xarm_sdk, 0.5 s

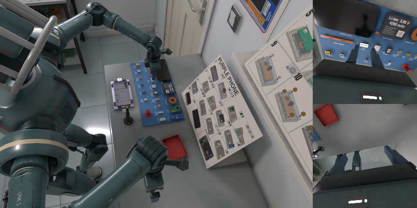R 359 -320 281, 0 0 -100, 0 -100 0, 110. L 505 286 56, 0 0 -100, -1 -100 0, 35. Base. Camera 302 -531 1004, 16 55 -82, 97 -22 4
right.set_servo_cartesian([358.5, -319.6, 281.4, -179.9, 0.0, 0.0])
right.set_gripper_position(850)
left.set_servo_cartesian([505.4, 286.0, 56.2, -180.0, 0.1, -0.5])
left.set_gripper_position(269)
base.move(0.0, 0.0, 0.0)

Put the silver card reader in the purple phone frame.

right.set_servo_cartesian([358.5, -319.6, 281.4, -180.0, 0.0, 0.0])
left.set_servo_cartesian([506.0, 287.3, 48.0, -179.9, 0.1, -0.5])
base.move(-0.2, 0.1, 0.0)
